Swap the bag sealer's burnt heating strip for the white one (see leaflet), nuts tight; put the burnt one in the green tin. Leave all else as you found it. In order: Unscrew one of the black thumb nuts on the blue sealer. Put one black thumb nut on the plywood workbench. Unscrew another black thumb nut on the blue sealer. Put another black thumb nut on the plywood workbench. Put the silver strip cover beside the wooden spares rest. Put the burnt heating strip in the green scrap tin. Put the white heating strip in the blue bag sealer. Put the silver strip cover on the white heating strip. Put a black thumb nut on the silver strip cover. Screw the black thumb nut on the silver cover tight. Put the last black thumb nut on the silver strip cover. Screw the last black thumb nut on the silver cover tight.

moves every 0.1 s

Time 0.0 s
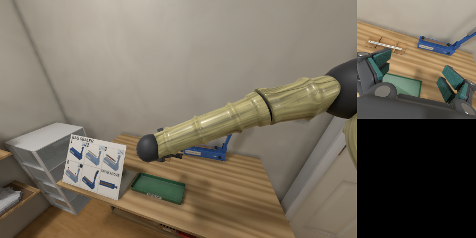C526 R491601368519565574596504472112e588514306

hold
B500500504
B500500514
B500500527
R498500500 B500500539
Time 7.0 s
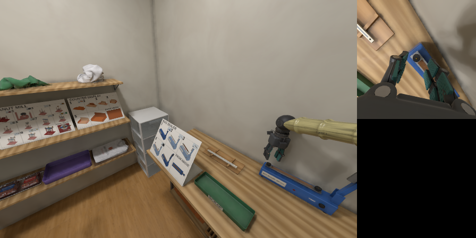C526 R649634392500600500596500472043e651543277

R499513499503539499486
R499515499503547498500
R499515499503547498500
R499514500502548499500
R500514499502548501500
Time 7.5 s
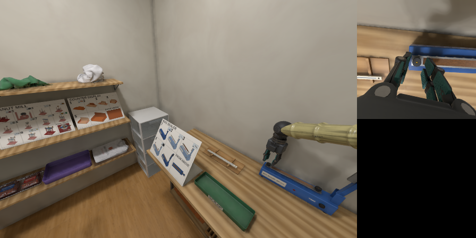C526 R648643392504600503539501408035e648539279

R500514499502546501500
R500513499502542501478
R499507500501526500500
hold
R500499500500501500500
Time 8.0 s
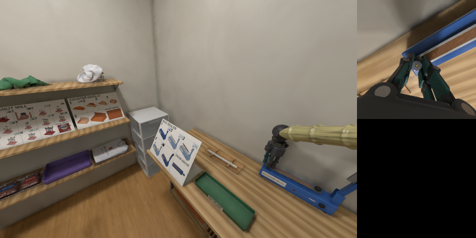C526 R648647392504600503490504401021e645537282

hold
hold
R499499500499477499490
R499499500498454499500
R499499500498447499500
R499499500498447499500
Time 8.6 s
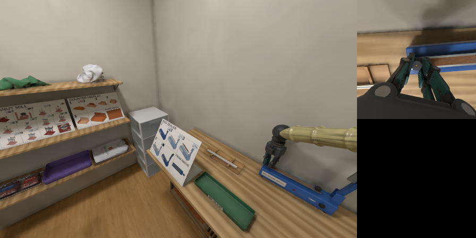C526 R648647392504600504543502410021e648542279

R499499500497448498500
R499499500497448498500
R499499500498448498500
R499499500498448498500
R499499500497448498500
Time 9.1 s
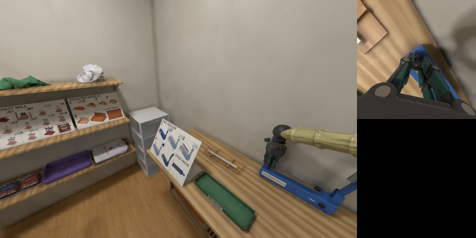C526 R648647392503600504599497488021e653549277

R499499500497449498500
R499499500498449498500
R499499500498448498500
R499499500498448498500
R499499501498448498500
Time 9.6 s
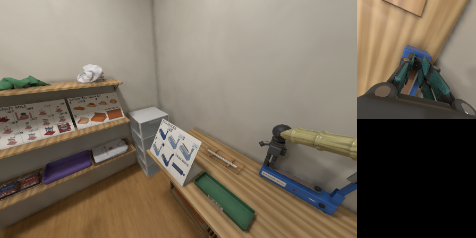C526 R648647392504600503564495576021e656555275

R499499501498449498500
R499499501498449499500
R499499500498448499500
R499499500498449498500
R499499501498451498500
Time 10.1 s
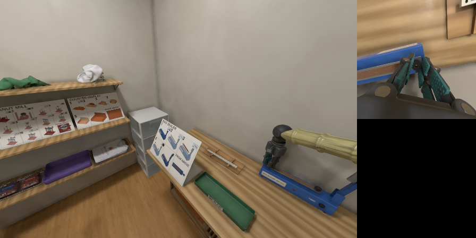C526 R648647392504600504472497596021e659559274

R499499501497451498500
R499499501497450498500
R499499501498450498500e502509501
R499499501498452498500e504515498
R499499501498466498500
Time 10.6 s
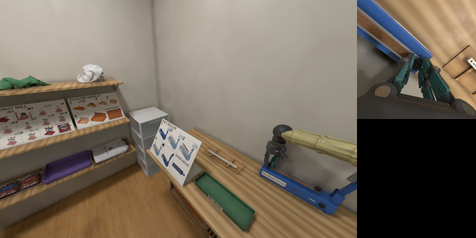C526 R649647392503600503406502534021e660565273

R499499501499486499500
R499499501500497499500
hold
R499499501500501499512
R499499501501516500500e496488503
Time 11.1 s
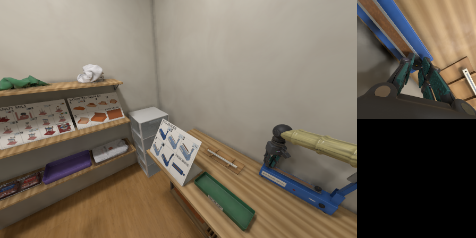C526 R649647392503600503402502522021e660566273

R499500500502537500500e489468507
R499499499502549500500e488467506
R500498499502551501500
R500500500502551502500
R501500500502551502500
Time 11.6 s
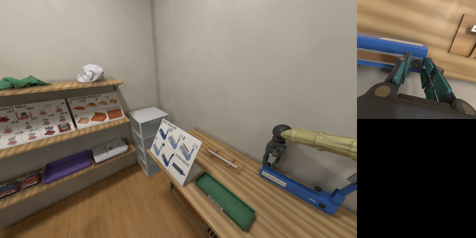C526 R648647392504600503453499588033e656554275

R500499500502551501500
R498499500502551501500
R499500500502551501500
R500500500502551502500
R500500500502551502500e492487505
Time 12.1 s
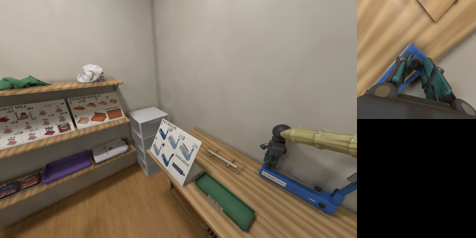C526 R649647392504600503547495588033e654550277

R499499500502551501500
R499498500502551501500
R499499500502551501500
R500500500502551501500
R500499500502552502500
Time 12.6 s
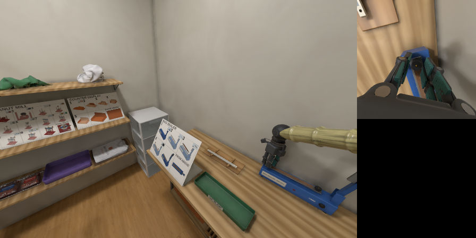C526 R648647392504600503599496510033e649542279

R499499500502552502500
R499500499502550501500
R500500500502547501500
R500499500502547501500
R500499500502550501500
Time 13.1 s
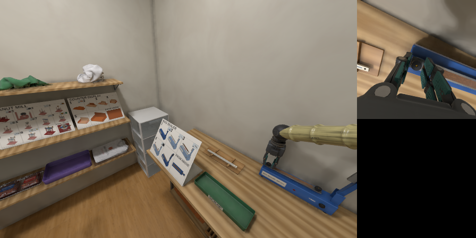C526 R648647392504600504566500425033e644536282

R499499500502553501500
R499500500502553501484
R500499500501541501500
R500499500501522501500
R500500500500494500500
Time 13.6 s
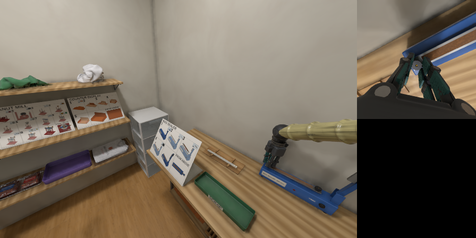C526 R648647392504600503492504400022e638531285

R500500500498465499500
R500500500498450498493
R500500500498446499500
R500500500498445499500e514514493
R499500500498445499504
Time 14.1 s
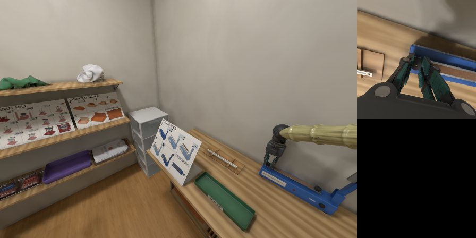C526 R648647392504600504571500430021e645538281

R499500500497446498500
R499500500497448498500
R499500500498449498500
R499500500498448499500
R499500500498448499500
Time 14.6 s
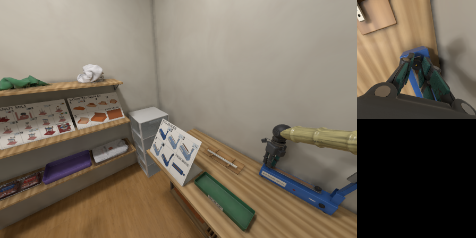C526 R648647392504600504597496523022e651546278

R499500500498448498500
R499500500498448498500e504509500
R499500500498449498500
R499500500498449498500
R499500500498448498500
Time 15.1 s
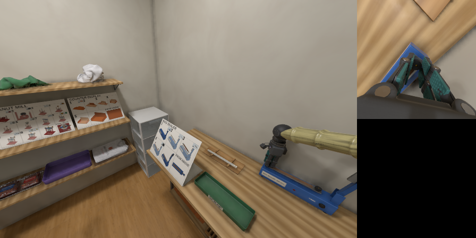C526 R649647392504600504534495594021e655551276

R499500500498448498500
R499500500497448499500e507517497
R499500500497448499500
R499500500497449499500
R499500500498449498500
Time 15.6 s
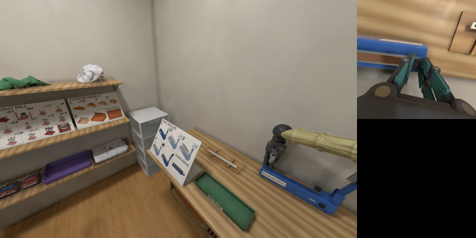C526 R648647392503600503440499580021e658558274

R499500500498449498500e504512499
R499500500498450498500e508525497
R500500500498466499500
R500500500499486500500e502510500
hold
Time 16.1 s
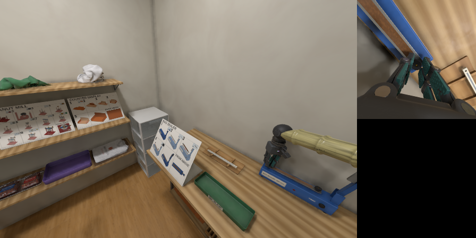C526 R649647392503600503402503522021e661566273

hold
R499500500501522500511e497491503
R499500500501544501500e489469507
R499500500502551501500e488467507
R499498501502551501500
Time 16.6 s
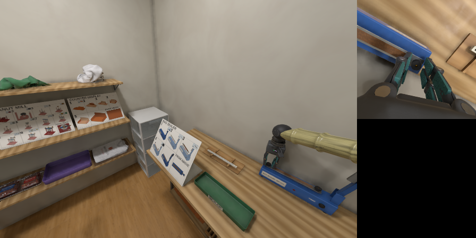C526 R648647392504600503427501568033e658557274

R500499500502551501500
R501500500502551502500
R499499500502551502500
R499499500502551501500
R499499500502551501500
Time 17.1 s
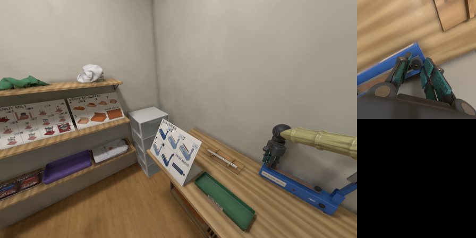C526 R648647392504600503515496599033e655552276

R500500500502551501500e493487503
R500499500502551501500
R499499500502551501500
R499500500502551502500
R500500499502551502500
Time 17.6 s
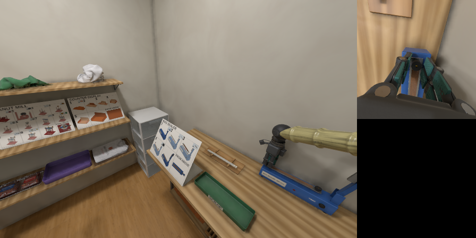C526 R648647392504600503591495542033e652546278

R500500500502551501500
R499499500502551501500e489485506
R499498500502551501500
R500499500502552501500
R500500500502552501500
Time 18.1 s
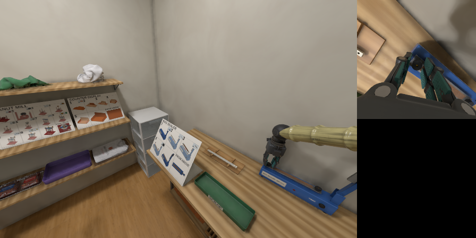C526 R648647392504600503585498447033e647539281

R500500500502549501500e493491503
R499499500502546501500
R500499500502548501500
R500499500502550501484
R499500500501537501500
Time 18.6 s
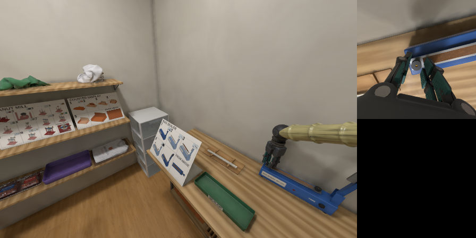C526 R648647392504600503507503400028e641534284

R499500500501517501500
R500499500500487500500
R500499500498461499500
R500499500498448498493
R499499500498445498504e512513494
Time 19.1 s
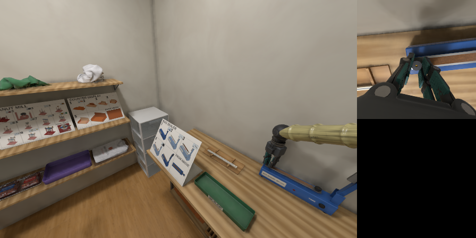C526 R648647392504600503540501408021e644537282

R499499500498447499500
R499499500497448499500
R499499500497448498500
R499499500498448498500
R499499500498448499500
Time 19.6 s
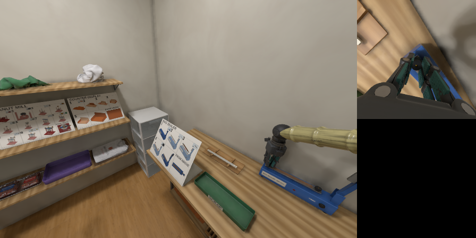C526 R648647392504600503599497485021e650544278

R499500500498449499500e506510497
R499500500498449498500
R499500500498448498500
R499500500498448498500
R499500500498448498500
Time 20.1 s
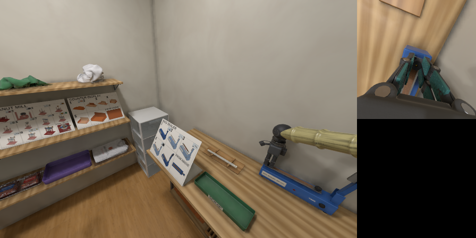C526 R648647392504600503566495575021e654550276

R499500500498448498500
R499500500498448498500
R499500500498449499500e507515497
R499499500497449499500
R499499500497448498500
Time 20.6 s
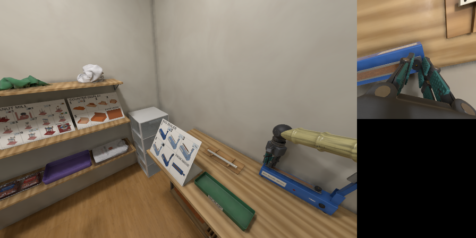C526 R648647392504600504474497596021e657557274

R499500500498449498500
R499500500498450499500
R500500500497451499500
R499500500497452498500e506522498
R499499500498466498500e507525497
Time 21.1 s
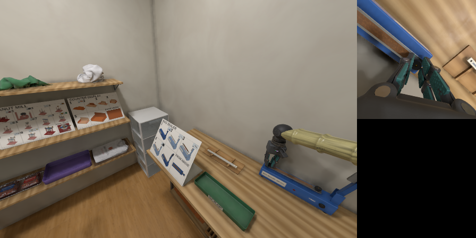C526 R649647391503600503406502534021e660564273

R499500500500486499500
R499500500500497500500
hold
hold
R499500500501522500512
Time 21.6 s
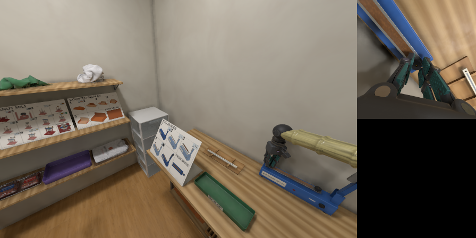C526 R649647392504600503402503522021e661567273

R499500500502544501500e493478504
R499499500502550502500e491473505
R500497500502551501500
R500499500502552501500
R500500500502551502500
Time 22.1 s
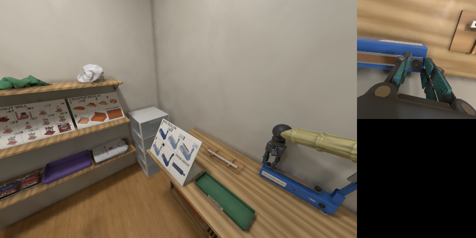C526 R649646392504600503458499591033e658558274

R499500500502550502500
R499499500502551501500
R499499500502551501500
R500500500502551501500
R500500500502551501500
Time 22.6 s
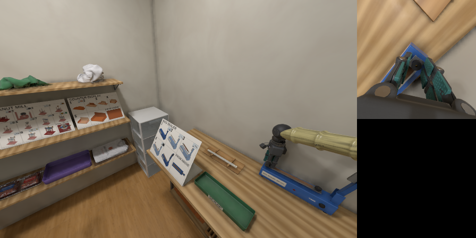C526 R648647392504600503552495585033e656553276

R499499500502551502500
R499499500502551502500
R500499500502551501500
R500499500502551501500e492486505
R499500500502551501500
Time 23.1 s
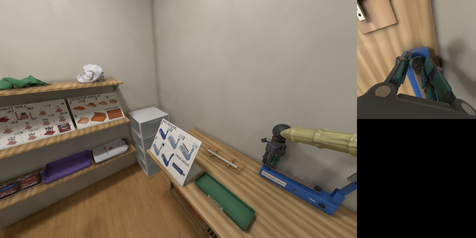C526 R648647392503600503600496504033e653548277

R500499500502551501500
R500500500502551501500
R500500500502551501500
R499499500502552501500
R499499500502553501500
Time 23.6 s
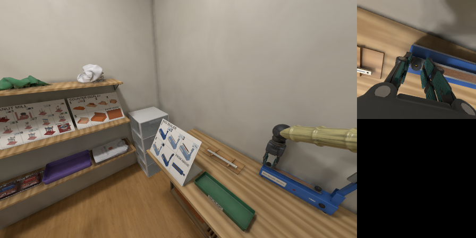C526 R648647392504600503558500419033e648541280

R499499499502553501500
R500499500502549501484
R500500500501532501500
R500500500500509500500
R500499500500479499500e503502498
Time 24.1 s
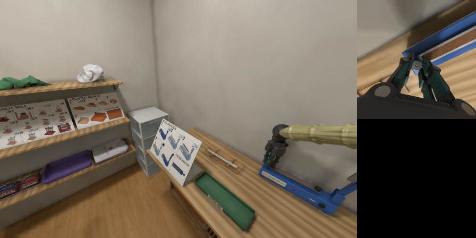C526 R648647392504600503494503400022e644537282

R500499500499456499493
R500499500498448499493
R500499500498447498504
R500499500498448498500
R499499501497449498500
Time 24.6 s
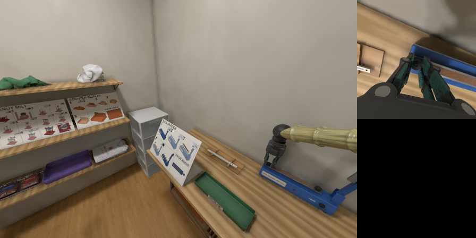C526 R648647392504600504576500436022e650543278

R499499501497449498500
R499499501498448498500
R499499500498448499500
R499499500498448499500
R499499501498448498500
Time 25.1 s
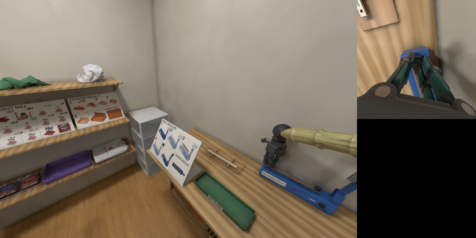C526 R648646391503600503596496529022e654550276

R499500501498449498500e503507499
R499500501498449498500
R499500501498448499500e507514495
R499500500498448499500
R499500500498448499500
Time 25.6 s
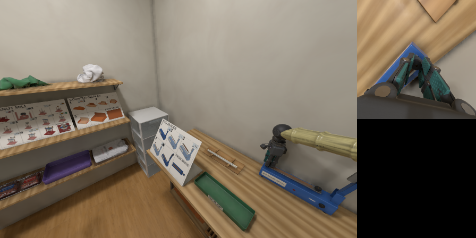C526 R648647392504600503528496596022e657556275

R499500500498449499500
R499500500498450498500
R499499500498450498500
R499499500497451498500
R499500500497451498500
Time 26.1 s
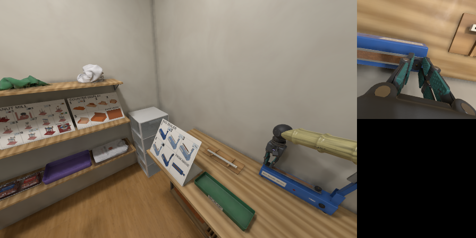C526 R648647392504600504437499578022e659560273

R499500500497451498500
R499500500498452498500e504514499
R499500500498467499500
hold
R499500500500498499500
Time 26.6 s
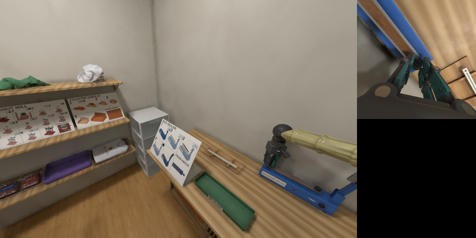C526 R648647392503600503403503522021e660565273

hold
R499500500500501500511
R499500500500518500500e497492501
R499500500501539501500
R499498500502549501500
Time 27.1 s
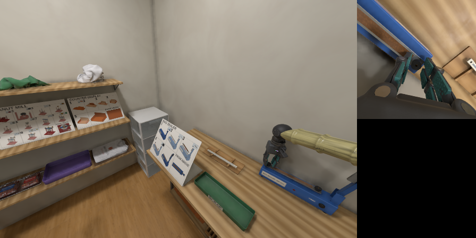C526 R648647392504600503413502549033e660563273

R500500500502551501500
R500499500502551501500
R500499500502551502500
R499499500502551502500
R500500500502551501500
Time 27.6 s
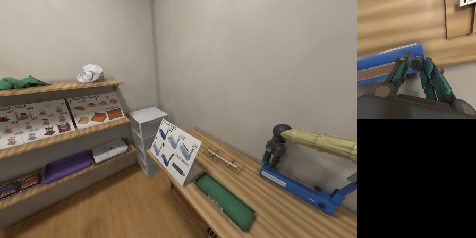C526 R648646392503600503492497600033e658559274

R500500500502551501500
R499499500502551501500
R499499500502550501500
R499500500502551501500
R500500500502551502500e494488503
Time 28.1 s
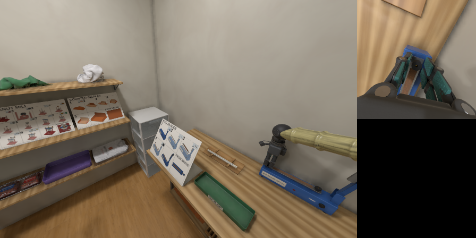C526 R648647392504600503578495562033e656554276

R500499500502551502500
R499499500502551501500
R499499500502551501500
R500500500502551501500
R500500500502551501500
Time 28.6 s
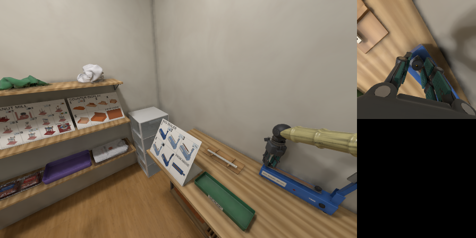C526 R648647392504600503595497469033e653548277

R500499500502551501500
R499499499502551501500
R499499500502551501500
R500499500502552501500
R500500500502552501484
